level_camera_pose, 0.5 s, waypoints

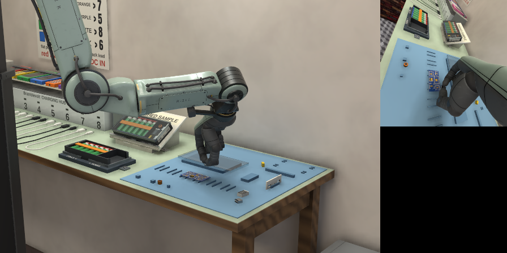R 47 552 1543, 3 100 -5, -31 6 95, 1, tips 22 41 129, 24 70 131, 8 54 76, -13 51 68. Camera 596, 0 28 96, 100 0 0
R512638636503600495469506595001t500500500i500500500m500500500r500500500

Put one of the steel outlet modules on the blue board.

R497641642504600496432505573000t501509495i502491495m500500501r500501500
